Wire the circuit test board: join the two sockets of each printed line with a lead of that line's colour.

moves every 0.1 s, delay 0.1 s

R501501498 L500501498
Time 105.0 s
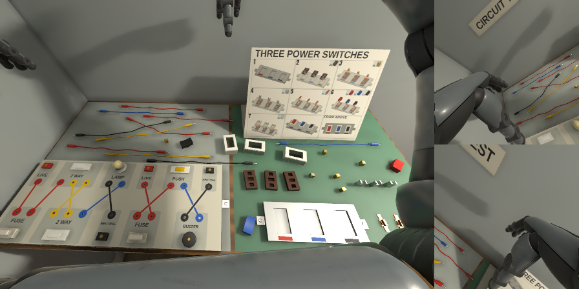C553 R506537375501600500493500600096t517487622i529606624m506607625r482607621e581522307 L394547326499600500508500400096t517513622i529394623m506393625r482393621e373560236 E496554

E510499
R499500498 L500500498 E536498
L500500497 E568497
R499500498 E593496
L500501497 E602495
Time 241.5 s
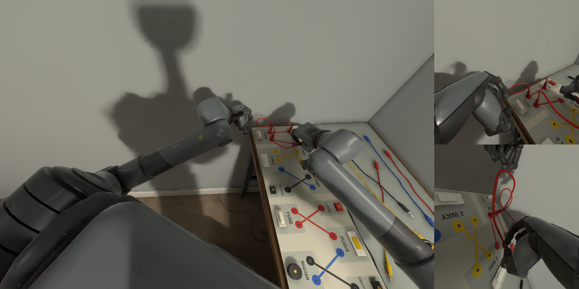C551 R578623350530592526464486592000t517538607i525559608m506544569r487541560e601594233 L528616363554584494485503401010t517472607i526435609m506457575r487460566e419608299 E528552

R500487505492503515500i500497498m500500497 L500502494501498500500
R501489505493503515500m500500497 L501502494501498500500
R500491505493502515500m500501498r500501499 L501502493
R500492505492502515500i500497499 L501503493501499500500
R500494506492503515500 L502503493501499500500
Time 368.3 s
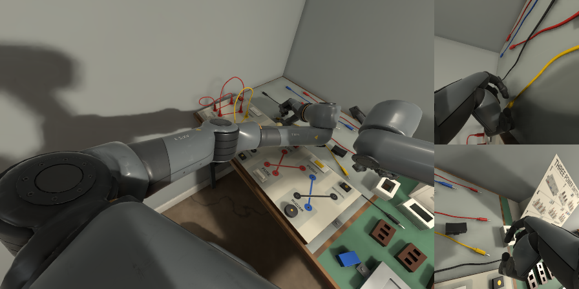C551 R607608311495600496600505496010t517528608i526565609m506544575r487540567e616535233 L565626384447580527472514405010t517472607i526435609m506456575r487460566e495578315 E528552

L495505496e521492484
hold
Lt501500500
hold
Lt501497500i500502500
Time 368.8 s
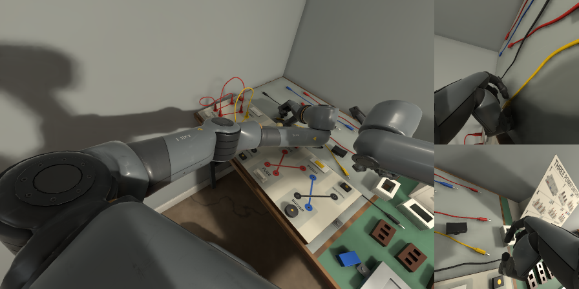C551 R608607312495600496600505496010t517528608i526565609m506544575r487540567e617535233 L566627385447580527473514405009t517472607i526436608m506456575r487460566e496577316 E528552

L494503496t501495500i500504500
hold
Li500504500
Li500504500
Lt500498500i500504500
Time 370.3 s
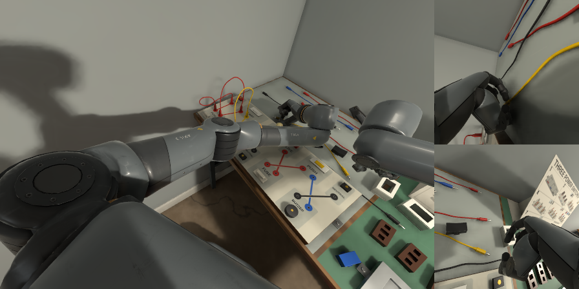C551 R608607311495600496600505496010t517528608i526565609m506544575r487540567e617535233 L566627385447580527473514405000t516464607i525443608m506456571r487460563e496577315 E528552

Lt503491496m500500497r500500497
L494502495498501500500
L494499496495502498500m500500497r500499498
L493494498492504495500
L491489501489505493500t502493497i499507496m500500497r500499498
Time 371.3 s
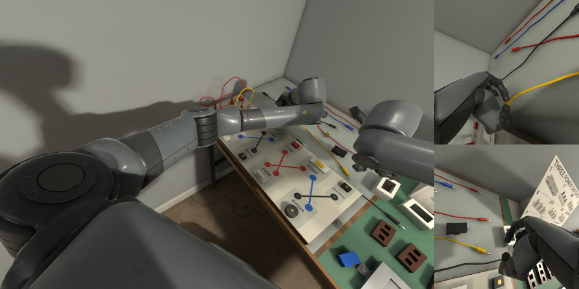C551 R608607311495600496600505496010t517528608i526565609m506544575r487540567e617535233 L563621387465593509464495407000t517465608i525443609m506455563r486458556e482576325 E528552

L498490495487498488500
L500490493488497487500
L502492491489495487500
L502494491490494488500
L501495493491495489500
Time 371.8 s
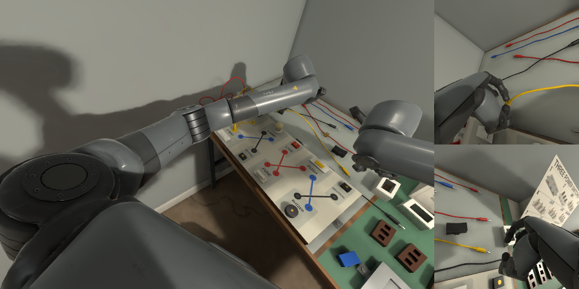C551 R608607311495600496600505496010t517528608i526565609m506544575r487540567e617535233 L564616384487598486466482408000t517465608i525443609m506455563r486457556e477578327 E528552

L499498496494496492500
L498500498497497496500
L498500498499499498500
hold
hold
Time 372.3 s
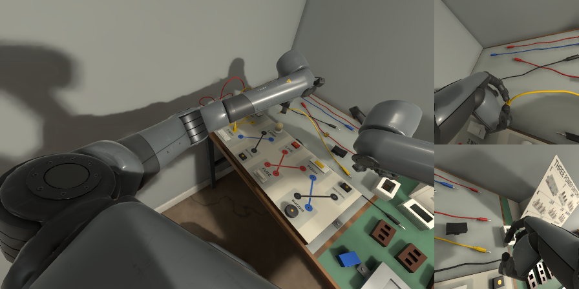C551 R608607311495600496600505496010t517528608i526565609m506544575r487540567e617535233 L566614382501597476469477408000t517465608i525443609m506455563r486457556e475580327 E528552

R498504504494499498500 L497501499
R497508509487498496500
R496511513485498495500
R496514514485499495500
R496515513485498495500
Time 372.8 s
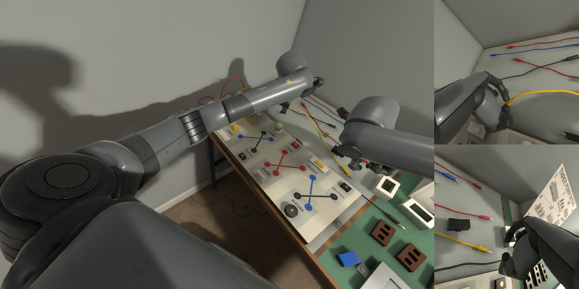C551 R607610314500598481600500498010t517528608i526565609m506544575r487540567e614538243 L566614382501597476469477408000t517465608i525443609m506455563r486457556e474580327 E528552

R496516511485498495500e483507531
R496516511486498495500e479504533
R496516510486498495500e478504530
R497515507485498495500e477507528
R498513504487498495500e478506524
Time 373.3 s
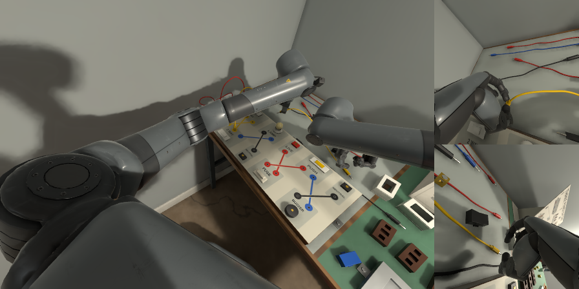C551 R607619320510588454600490502010t517528608i526565609m506544575r487540567e602540262 L566614382501597476469477408000t517465608i525443609m506455563r486457556e475580327 E528552

R498512501492499497500e485507516
R498511500e494506506
R498510499e499505501
R498508499e501507500
R498505499
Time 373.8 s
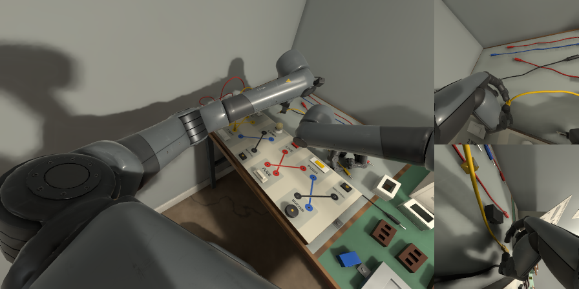C551 R607625321514581443599486506010t517528608i526565609m506544575r487540567e594542271 L566614382501597476469477408000t517465608i525443609m506455563r486457556e475580327 E528552

hold
hold
hold
Rt501505500i500495500
R498501499
Rt500504500
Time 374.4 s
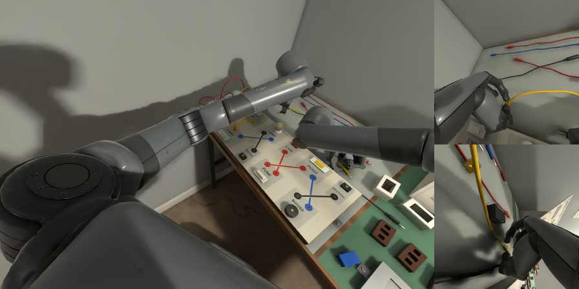C551 R607626321515581443599486505007t517530608i525563609m506544575r487540567e594543271 L566614382501597476469477408000t517465608i525443609m506455563r486457556e475580327 E528552

R498501499i500495500
Ri500495500
Rt500502500i499495500
Rt500503500i499495500
Rt500504500i499495500
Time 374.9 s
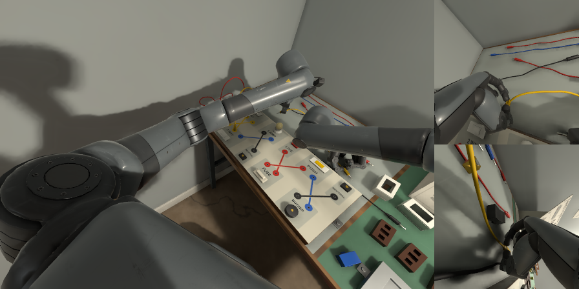C551 R607625321515581443599486505000t517534608i525557609m506544575r487540567e594542271 L566614382501597476469477408000t517465608i525443609m506455563r486457556e475580327 E528552

Rt501501499i500498499r500500499
Rt501505496i499495496m500500497r500500497
Rt502509495i500491494
Rt501510495m500500497r500500497
Rt502511495i499490494m500500497r500500497
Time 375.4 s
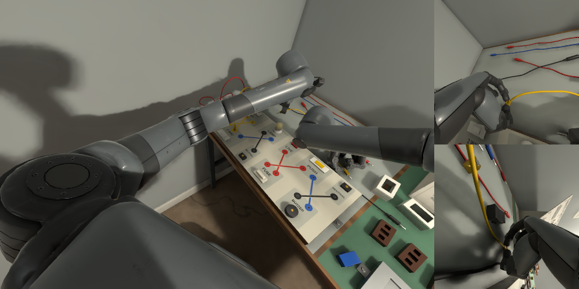C551 R607625321515581443599486505000t517535607i525556609m506544572r487540564e594542271 L566614382501597476469477408000t517465608i525443609m506455563r486457556e475580327 E528552

R498500499500499501500m500500497r500500497 L498500499
R498493500502498503500m500500497r500500497 L498496498497498499500
R497484501505496506500t502509496i499491495m500500497r500500497 L497490498495496498500
R495477505507494510500t502505498i500494497m500500497 L494479497491493497500
R492473509509493512500m500500497r500501497 L491468497488490496500
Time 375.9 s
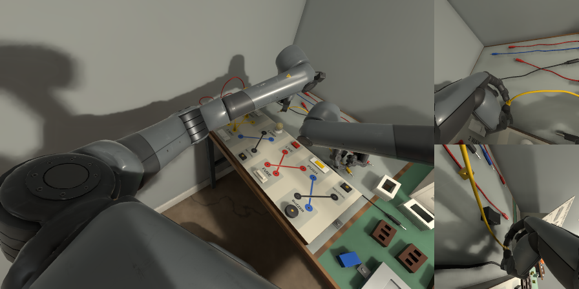C551 R606621322511585448599493510000t516535607i525556609m506544567r487540559e597539268 L565611382504596471473473408000t517465608i525443609m506455563r486457556e475579327 E528552

R488473513510492513500t502506497i500493496m500500497 L487464496488489496500
R485474518510492513500t501505498i499494497 L483463496489489496500e510479504
R482477522509492514500t501504498i499495497m500501498r500501499 L480462496490488496500t502495498e506480505
R480479525509493514500 L478463495492488496500i500506496
R479482527510493513500r500501499e503497495 L475464494493489496500t502493497i499507496
